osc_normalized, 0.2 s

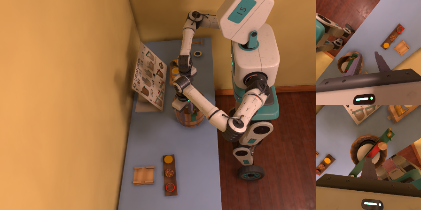R 401 75 250, 0 0 -100, -70 -71 0, 0. L 398 300 335, 0 0 -100, 63 78 0, 50. Base. Camera 291 1143 1590, 17 -58 -79, -98 -6 -16

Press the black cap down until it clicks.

[-0.035, -0.023, 0.151, 0.000, 0.000, 0.000, 0.99, 0.000, 0.000, 0.000, 0.000, 0.000, 0.000, 0.22, 0.000, 0.000, 0.000]
